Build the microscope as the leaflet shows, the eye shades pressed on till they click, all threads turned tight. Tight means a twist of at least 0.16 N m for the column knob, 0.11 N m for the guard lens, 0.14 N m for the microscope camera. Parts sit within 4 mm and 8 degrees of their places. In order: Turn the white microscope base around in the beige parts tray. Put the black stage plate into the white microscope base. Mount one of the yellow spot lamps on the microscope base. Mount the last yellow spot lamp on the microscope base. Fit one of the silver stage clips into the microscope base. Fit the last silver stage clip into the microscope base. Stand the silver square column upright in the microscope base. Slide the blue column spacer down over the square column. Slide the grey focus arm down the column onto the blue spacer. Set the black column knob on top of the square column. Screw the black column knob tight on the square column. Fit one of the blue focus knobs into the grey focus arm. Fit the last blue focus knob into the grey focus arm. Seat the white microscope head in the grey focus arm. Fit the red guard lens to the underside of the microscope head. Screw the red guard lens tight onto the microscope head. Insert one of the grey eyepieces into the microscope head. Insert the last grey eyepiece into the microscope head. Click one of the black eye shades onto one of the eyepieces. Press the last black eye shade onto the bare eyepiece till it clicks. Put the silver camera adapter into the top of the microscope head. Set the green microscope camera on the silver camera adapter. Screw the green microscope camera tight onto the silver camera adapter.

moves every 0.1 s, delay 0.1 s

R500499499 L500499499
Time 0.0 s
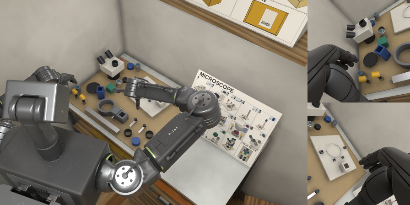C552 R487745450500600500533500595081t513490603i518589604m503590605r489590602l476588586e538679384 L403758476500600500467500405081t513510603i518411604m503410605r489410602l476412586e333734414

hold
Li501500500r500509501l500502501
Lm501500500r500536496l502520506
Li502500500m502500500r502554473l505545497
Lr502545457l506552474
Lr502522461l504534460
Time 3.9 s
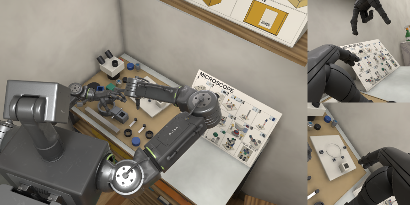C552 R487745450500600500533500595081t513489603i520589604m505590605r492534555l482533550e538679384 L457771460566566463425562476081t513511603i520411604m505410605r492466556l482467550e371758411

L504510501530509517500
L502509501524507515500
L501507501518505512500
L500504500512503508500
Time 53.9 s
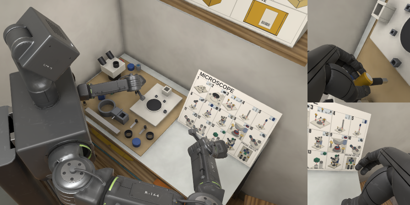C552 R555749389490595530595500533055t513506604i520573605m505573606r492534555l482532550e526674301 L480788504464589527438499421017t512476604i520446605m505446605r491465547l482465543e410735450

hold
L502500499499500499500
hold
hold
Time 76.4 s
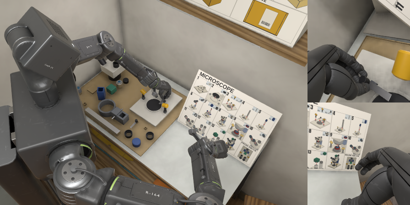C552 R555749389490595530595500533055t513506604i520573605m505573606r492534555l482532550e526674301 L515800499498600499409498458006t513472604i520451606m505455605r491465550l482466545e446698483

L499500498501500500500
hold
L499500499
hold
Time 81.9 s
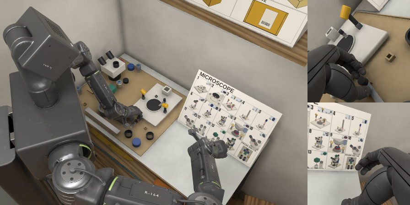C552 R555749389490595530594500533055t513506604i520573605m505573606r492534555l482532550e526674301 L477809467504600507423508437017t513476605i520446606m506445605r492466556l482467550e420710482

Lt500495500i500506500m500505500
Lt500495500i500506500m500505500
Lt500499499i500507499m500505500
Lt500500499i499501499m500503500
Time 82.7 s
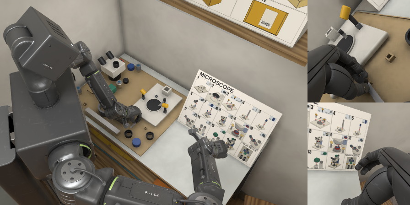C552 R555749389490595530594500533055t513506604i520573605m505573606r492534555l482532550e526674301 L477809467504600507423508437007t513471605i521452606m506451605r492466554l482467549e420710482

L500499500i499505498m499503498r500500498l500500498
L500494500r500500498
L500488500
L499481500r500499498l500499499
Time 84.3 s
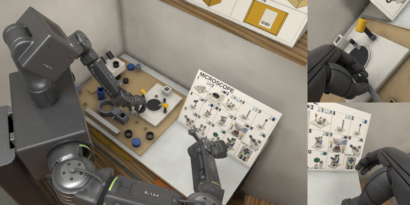C552 R555749389490595530594500533055t513506604i520573605m505573606r492534555l482532550e526674301 L485798477499600503422501438007t512471605i521452606m505451605r492465550l482465545e420701487

L538488558495499503500
L534500557498499499500
L530510552501499497500e530508492
L522517542502499496500
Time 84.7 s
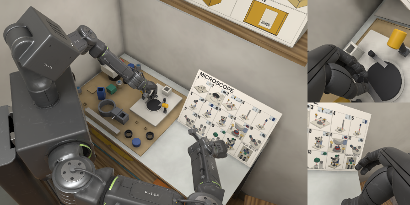C552 R555749389490595530595500533055t513506604i520573605m505573606r492534555l482532550e526674301 L498795496496600497422495437007t512471605i521452606m505451605r492465550l482465545e426697489

L516517530503499497500
L508512517502499498500
hold
hold
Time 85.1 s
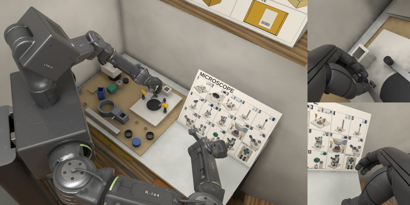C552 R555749389490595530595500533055t513506604i520573605m505573606r492534555l482532550e526674301 L504800507499600498423498436007t512471605i521452606m505451605r492465550l482465545e434701486

hold
hold
Li498506498
hold
L499501499i499505498m500502499
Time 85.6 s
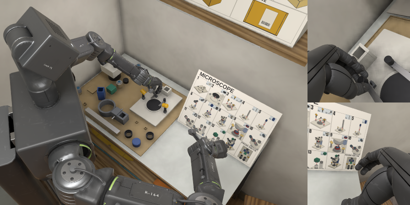C552 R555748389490595530594500533055t513506604i520573605m505573606r492534555l482532550e526674301 L504801507500600499423499436007t512471605i521452606m505451605r492465550l482465545e434701485

L499503498501499501500
L499505498501498501500
L499505498
L499505499500499501500
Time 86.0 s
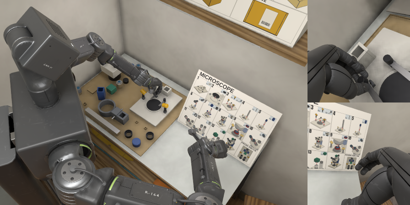C552 R555749389490595530594500533055t513506604i520573605m505573606r492534555l482532550e526674301 L503802507499600499424499435007t512471605i521453606m505451605r492465550l482465545e435702485

L499504499
L499505499
L499505499
L500505498
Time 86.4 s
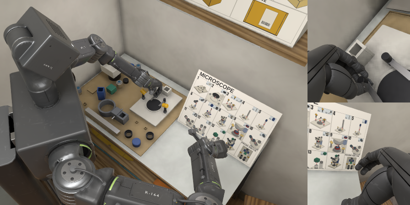C552 R555749389490595530594500533055t513506604i520573605m505573606r492534555l482532550e526674301 L503804507498600499424498435006t512471605i521453605m505451605r492465550l482465545e436704483

hold
hold
L499500499
hold
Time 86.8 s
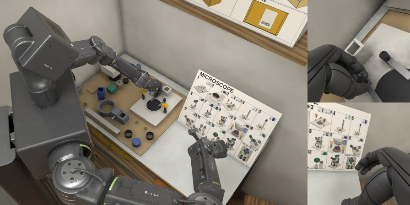C552 R555748389490595530594500533055t513506604i520573605m505573606r492534555l482532550e526674301 L504805506498600499424498435006t512471605i521453605m505451605r492465550l482465545e437705482

hold
Lt500496499i499502500m500501500
Lt500499500i500500501m500500501
Lt500501500i500499500m500499500
Lt500502500i500499499m500498500
Lt500503500i500498499m500497499
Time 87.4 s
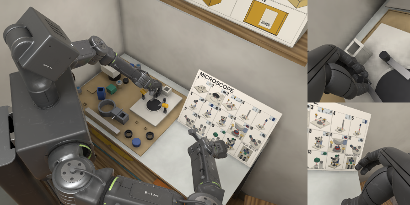C552 R555749389490595530594500533055t513506604i520573605m505573606r492534555l482532550e526674301 L504805507498600499424498435008t512472605i521452606m505450605r492465550l482465545e437705482

Lt500503500i500497500m500497500
Lt501506500i500493500m500495500r500500502l500500501
Lt501506500i499494500m500497501r500502503l500500502
Lt501506500l500501504
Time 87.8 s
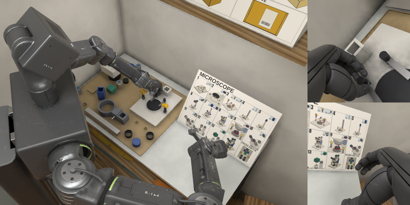C552 R555749389490595530594500533055t513506604i520573605m505573606r492534555l482532550e526674301 L504805507498600499424498435014t512474604i521448606m505447605r492465550l482465545e437705482

Lr500501503l501502503
L499493499t501503500
L499481499r500500502l500500501
L496469490500506499500t500499500l500500501
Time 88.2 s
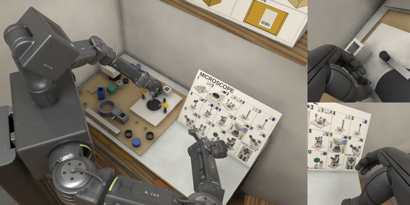C552 R555749389490595530594500533055t513506604i520573605m505573606r492534555l482532550e526674301 L503805506498600499424498435022t513479604i520444605m505445606r492467554l482467549e437705483

L490463475500516499500m501500500r500500501
L484464458500527499500t499498500
L481467445499535500500
L481472438499539500500t500499500r500500501
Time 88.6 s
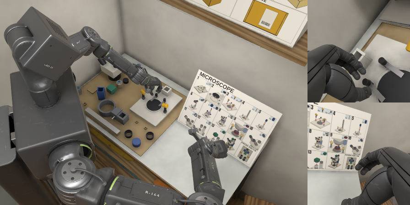C552 R555749389490595530594500533055t513506604i520573605m505573606r492534555l482532550e526674301 L501794500499600500415499447021t513478604i520444605m505445606r492467555l482467550e428696489

L482477436499541500500
L483481435499541499500e493480507
L483483434499541499500
L483484433499541500500
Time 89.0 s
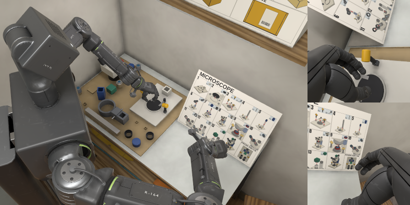C552 R555748389490595530594500533055t513506604i520573605m505573606r492534555l482532550e526674301 L495785479499600501400499490020t513477604i520444605m506445606r492467556l482467550e421689493

L483484432499540500500
L485484438499535500500
L487486447499528500500
L491490463499519500500
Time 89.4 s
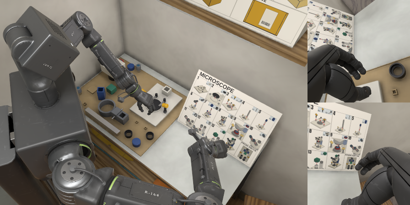C552 R555749389490595530594500533055t513506604i520573605m505573606r492534555l482532550e526674301 L490780457500600501407500535020t513477604i520444605m506445606r492467556l482467550e423683494

L494494480
L497497492499504500500
hold
hold
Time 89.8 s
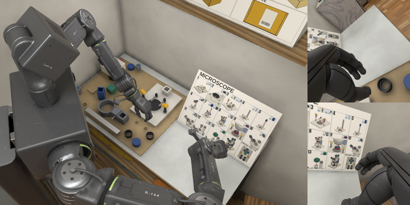C552 R555749389490595530594500533055t513506604i520573605m505573606r492534555l482532550e526674301 L487777448500600500414500550020t513477604i520444605m506445606r492467556l482467550e426681495

hold
R499502499 L499502499
R499508499e500509501 L499508499e504508500
R499517499e500518501 L499517499e504517500
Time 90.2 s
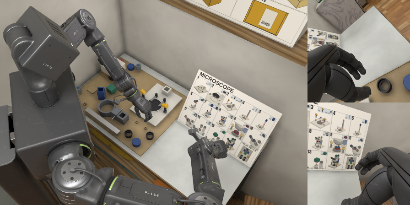C552 R555749389490595530594500533055t513506604i520573605m505573606r492534555l482532550e526674301 L487777448500600500414500551020t513477604i520444605m506445606r492467556l482467550e427681495

R499526499e500526501 L500526499e503526500
R500531499e500530501 L500531499e503531499
R499532499e500532502 L500533499e502532499
R499530499e500530501 L499530499e502530499
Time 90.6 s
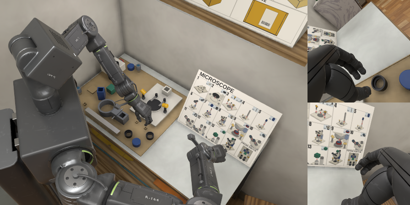C552 R555758389490595530594500533055t513506604i520573605m505573606r492534555l482532550e526681301 L487786448500600499414500551020t513477604i520444605m506445606r492467556l482467550e427688494

R499525499e500527501 L499525499e501526500
R499518499e501521500 L499518500e500520501
hold
hold
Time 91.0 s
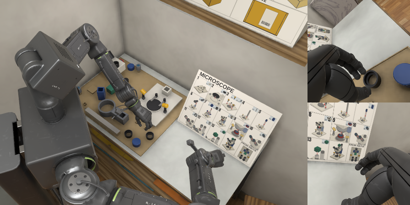C552 R555767389490595530594500533055t513506604i520573605m505573606r492534555l482532550e526691301 L487795448500600500414500551020t513477604i520444605m506445606r492467556l482467550e427698494

hold
hold
hold
L481502496496504495500t500501500i500499500m500498500
L464503494493509491500t500506500i500493500m500493500
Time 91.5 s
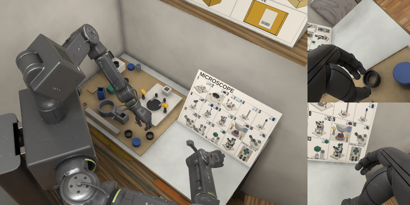C552 R555767389490595530594500533055t513506604i520573605m505573606r492534555l482532550e526692301 L487795448500600500414500551020t513477604i520444605m506445606r492467556l482467550e427699495

L449503493494519487500t500507500m500492500
L447501494497528486500
L451500495501534486500
L458500497503536488500
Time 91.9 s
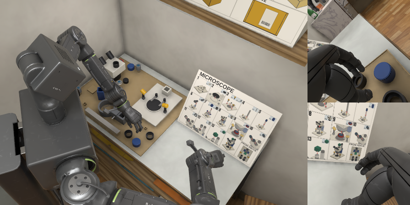C552 R555767389490595530594500533055t513506604i520573605m505573606r492534555l482532550e526692301 L474796446512599492426514565033t513483604i520438605m506437606r492467556l482467550e412701495

L463501499506537490500
L466501503508537492500
L467501506509538494500
L467502510509538495500e497492501
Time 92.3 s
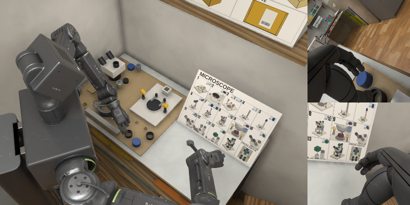C552 R555767389490595530594500533055t513506604i520573605m505573606r492534555l482532550e526692301 L461796446522597490462517591035t513484604i520437605m506437606r492467556l482467550e407697495

L467503514510538497500e493495500
L466505519511537498500
L466506524511537499500
L466507528511537500500
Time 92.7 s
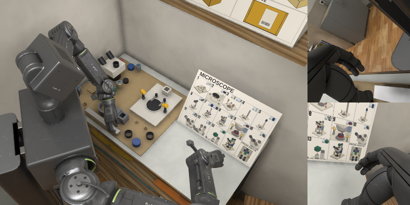C552 R555767389490595530594500533055t513506604i520573605m505573606r492534555l482532550e526692301 L449797450523597491506508600035t513484604i520437605m506437606r492467556l482467550e405695495

L466509532511536502500
L467510534511534503500
L472509532510528503500
L478508526508521503500
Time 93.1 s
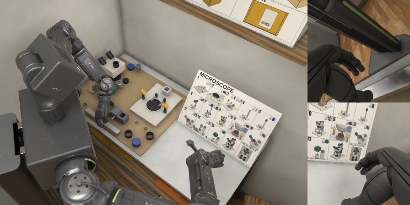C552 R555767389490595530594500533055t513506604i520573605m505573606r492534555l482532550e526692301 L437800461519598494547496588035t513484604i520437605m506436606r492467556l482467550e404694495

L487505516505513502500
hold
hold
hold
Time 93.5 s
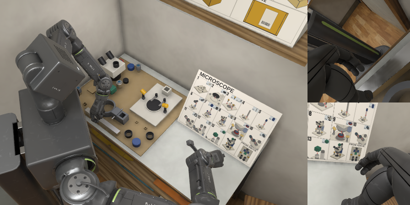C552 R555767389490595530594500533055t513506604i520573605m505573606r492534555l482532550e526692301 L432802468516599497564492577035t513484604i520437605m506436606r492467556l482467550e404694495

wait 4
L500499498
hold
hold
hold
L502510498
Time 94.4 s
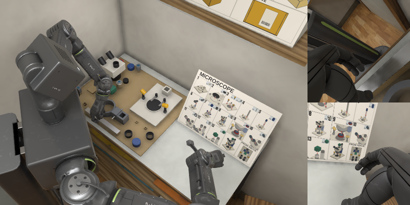C552 R555767389490595530594500533055t513506604i520573605m505573606r492534555l482532550e526692301 L432802468516599497564492577035t513484604i520437605m506436606r492467556l482467550e404694495

L504521498
L505525498
L504521498
L502512498
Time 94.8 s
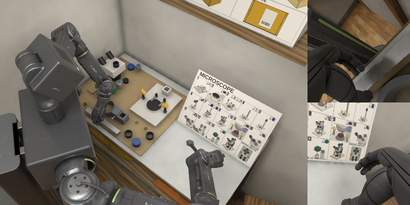C552 R555767389490595530595500533055t513506604i520573605m505573606r492534555l482532550e526692301 L433808468516599497564492577035t513484604i520437605m506436606r492467556l482467550e409698495

hold
hold
Lt500497500i500503500m500504500
Lt500495500i500505500m500506500
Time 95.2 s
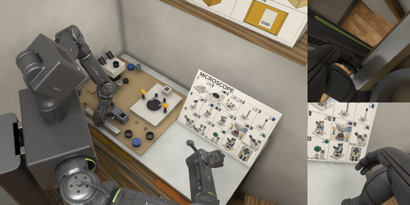C552 R555767389490595530594500533055t513506604i520573605m505573606r492534555l482532550e526692301 L434811467516599497564492577035t513484604i520437605m506436606r492467556l482467550e412700495

L500499500t500495500i500505500
Lt500496500i500501500m500506500
Lt500496500m500506499
Lt500496500m500506499
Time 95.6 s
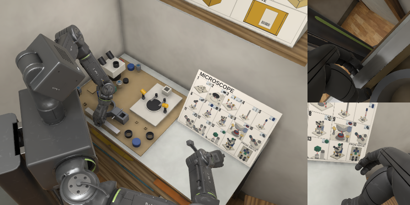C552 R555767389490595530594500533055t513506604i520573605m505573606r492534555l482532550e526692301 L434811467516599497564492577026t513480604i520439606m506443606r492467556l482467550e411700495

Lt500494499i499506499m499504499
Lt502481494i498513497m499510496r500500498l500500498
Lt503469486i498520494m499515492
Lt504466484i498522493m499518491r500500497l501500498
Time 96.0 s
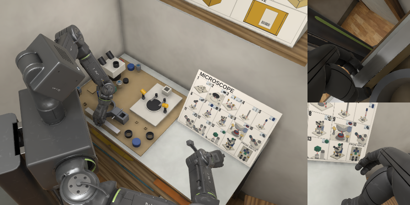C552 R555767389490595530594500533055t513506604i520573605m505573606r492534555l482532550e526692301 L434811467516599497564492577024t513478604i520439606m505444606r492467555l482467550e411700495

Li498522493m499520491l501499498
Lt503471487m498523490r500500498
L501499501m498523489r500500498l500500498
L501494501r500500498l500500498
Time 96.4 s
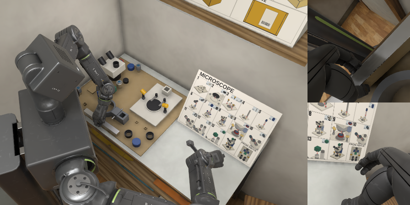C552 R555767389490595530594500533055t513506604i520573605m505573606r492534555l482532550e526692301 L433811467516599497564492577020t513474603i520441606m506442606r492467552l483466547e412700495

L501488501
L501480501t502471486r500500498l500500498
L499477499t503468484i497515495r500500498
L498480498
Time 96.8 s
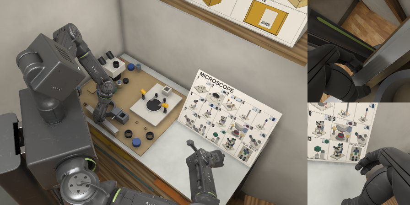C552 R555767389490595529594500533055t513506604i520573605m505573606r492534555l482532550e526692301 L434807468516599497564492577019t513476604i521445605m510444605r492467550l482466545e410698495

L499488498
Lt504467484r500499499l500499499
hold
hold
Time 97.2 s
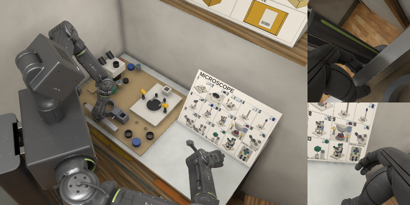C552 R555767389490595530595500533055t513506604i520573605m505573606r492534555l482532550e526692301 L434803467516599497564492577019t513476604i520445605m509444605r492466548l482466543e406695495

L509493496495493503500
L519487492490485507500t505467484r499499499l500499500
L529481490484476510500
L534479491480471511500
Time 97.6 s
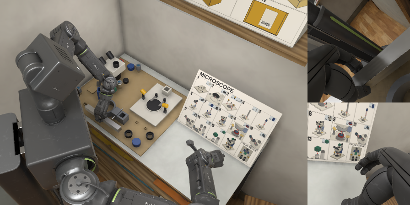C552 R555767389490595530594500533055t513506604i520573605m505573606r492534555l482532550e526692301 L437801466512599492556500583019t513476604i520445605m509444605r492465548l482465543e407696495

L536478494478468510500
L535479497477467508500
L531480500478466506500i498514495m495521489r500499499
L529481502478465504500
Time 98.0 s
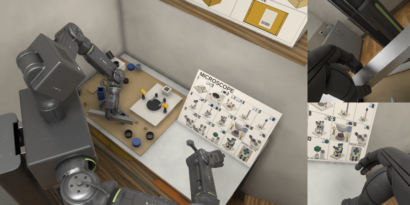C552 R555767389490595529594500533055t513506604i520573605m505573606r492534555l482532550e526692301 L449794463507595470520528594019t514476604i520445605m509445605r491465547l482465543e411698495

L527481504479464502500
L526482506480463501500m502517492r500499500
L525483508481462500500t500466483i499515495m503514494
L523484510482462499500
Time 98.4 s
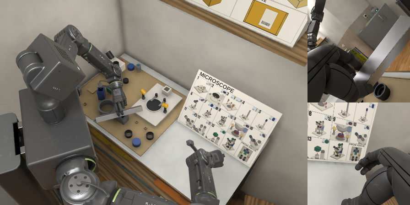C552 R555767389490595530594500533055t513506604i520573605m505573606r492534555l482532550e526692301 L460788464521586453480551584018t518477604i520444605m504447605r491464547l482465543e410700495

L522485511483462498500t498466483m499516492
L521485512484462497500
L521485513484462495500
L520485514485462494500
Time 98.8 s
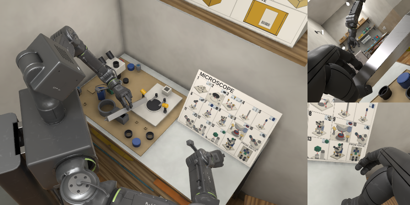C552 R555767389490595530594500533055t513506604i520573605m505573606r492534555l482532550e526692301 L469782468545575451450567555019t515477604i521444605m502446605r491464547l482465543e406701494

L520486515485461493500t499466483
L519486516486461493500
L519487517486461492500
L519487517487461491500
